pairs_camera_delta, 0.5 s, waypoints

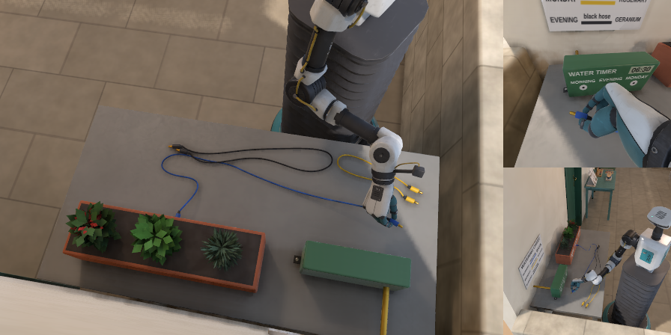R 411 156 1201, 50 59 63, -58 77 -27, 4, tips 15 32 124, 16 57 125, 7 45 63, -10 43 56, -22 42 51. Base. Camera 2075, -4 -36 -93

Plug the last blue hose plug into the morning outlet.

position x=-7 y=+24 z=+1 rotation rx=+1.3 ry=+7.6 rz=+21.2 grip=-4 thumb thumb_x=+2 thumb_y=+8 thumb_z=-2 index index_x=+1 index_y=-7 index_z=-2 middle middle_x=+0 middle_y=+0 middle_z=+0 ring ring_x=+0 ring_y=+0 ring_z=+0 little little_x=+1 little_y=+0 little_z=+0 | base forward=+0 left=+0 turn_left=+0.0
